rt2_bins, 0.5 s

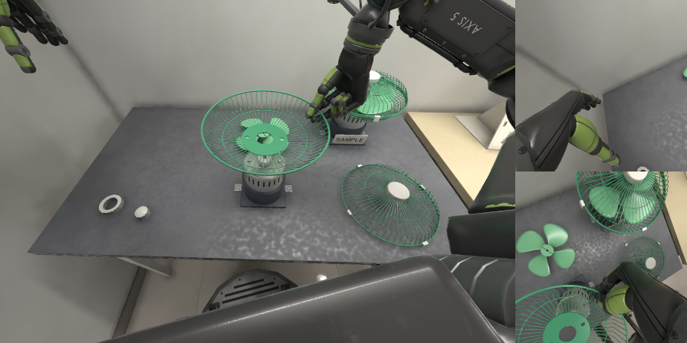R 409 -214 226, -12 68 -72, 13 -71 -69, 0, tips 15 41 124, 24 50 126, 6 52 124, -10 43 56, -22 42 51. L 526 263 352, 0 0 -100, -100 0 0, 96, tips 15 12 123, 21 -106 124, 4 -106 125, -13 -107 122, -28 -104 102. Base. Camera 94 -16 481, 58 -13 -80, -22 -98 0

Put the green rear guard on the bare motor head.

0 124 127 89 128 126 130 255 128 128 128 128 128 128 127 128 130 128 128 128 128 128 128 128 128 128 128 128 128 0 128 128 128 128 128 128 128 128 128 128 128 128 128 128 128 128 128 128
